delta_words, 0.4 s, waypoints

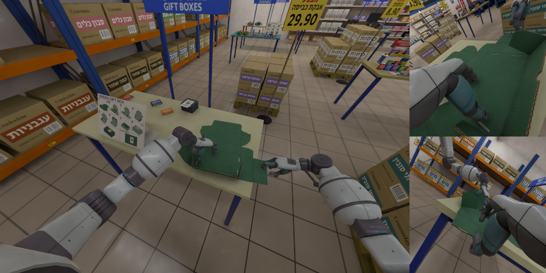R 354 697 418, -52 84 15, -81 -54 22, 23, tips 25 28 134, 25 89 135, 9 54 93. L 15 697 521, 10 99 -10, -80 2 -60, 95, tips 22 0 154, 30 -111 156, 7 -119 153. Base. Head 8 45. Camera 1500, 0 71 71, 100 0 0

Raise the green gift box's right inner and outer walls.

R left 5 down 24 away 3 tipaway 1 tipleft 2 open 1t500500500i500501500m500500500 L left 1 down 14 near 1 tipnear 1 open 1t500499500i500495499m499502501 B500500500
